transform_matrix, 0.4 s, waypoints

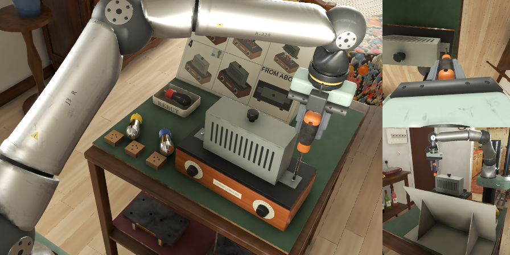R 561 -301 261, 0 0 -100, 10 -99 0, 31. Camera -85 -407 794, 64 38 -67, 54 -84 3
matrix: 0.995 0.102 0.001 0.561 0.102 -0.995 0.003 -0.301 0.001 -0.003 -1.000 0.261; gripper: 0.031

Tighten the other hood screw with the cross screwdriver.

matrix: 0.976 0.217 -0.002 0.561 0.217 -0.976 0.001 -0.300 -0.001 -0.002 -1.000 0.269; gripper: 0.022
